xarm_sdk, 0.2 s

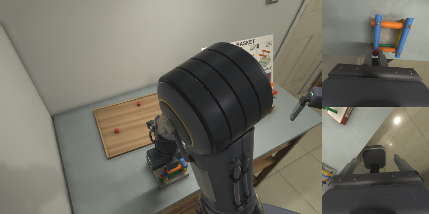R 441 -59 1049, 0 0 -100, 0 -100 0, 110. L 192 377 922, 0 0 -100, 69 -72 0, 17. Base. Camera -128 320 1557, 67 17 -72, 28 -96 4
right.set_servo_cartesian([441.3, -58.6, 1049.3, 180.0, 0.1, 0.0])
right.set_gripper_position(850)
left.set_servo_cartesian([191.8, 377.2, 922.2, 180.0, -0.3, 43.8])
left.set_gripper_position(130)
base.move(0.0, 0.0, 0.0)

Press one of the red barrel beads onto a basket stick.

right.set_servo_cartesian([441.2, -58.8, 1049.2, 180.0, 0.1, 0.0])
left.set_servo_cartesian([191.0, 376.0, 911.6, 179.9, -0.2, 43.7])
left.set_gripper_position(1)
